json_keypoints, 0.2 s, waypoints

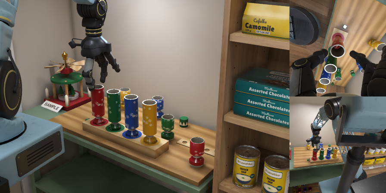R 631 137 225, -1 0 -100, 98 18 -1, 65, tips 0 -42 176, 30 124 157, 0 47 178, -30 125 157. Camera -440 -733 717, 79 49 -38, 52 -85 -1
{"arm": {"points": [631.2, 137.0, 345.1, 588.5, 128.8, 225.3, 672.5, 144.3, 224.8], "thumb": [0.0, -41.6, 175.8], "index": [30.3, 124.0, 157.2], "middle": [0.0, 47.0, 178.0], "ring": [-30.3, 124.7, 157.0]}}

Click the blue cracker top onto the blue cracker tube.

{"arm": {"points": [631.3, 137.1, 345.8, 580.6, 127.3, 226.1, 680.6, 145.8, 225.4], "thumb": [0.0, -52.6, 175.8], "index": [30.3, 123.8, 157.1], "middle": [0.0, 53.1, 177.9], "ring": [-30.3, 124.5, 157.1]}}
